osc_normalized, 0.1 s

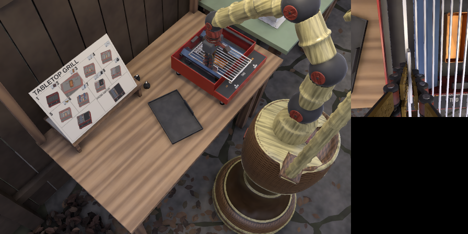R 486 -170 1002, -1 -3 -100, -23 -97 3, 6. Base. Camera 184 794 2218, 23 -44 -87, -89 -45 0

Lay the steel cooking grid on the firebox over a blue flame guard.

[0.102, 0.027, -0.009, 0.001, 0.013, -0.001, 0.99, 0.000, 0.000, 0.000]
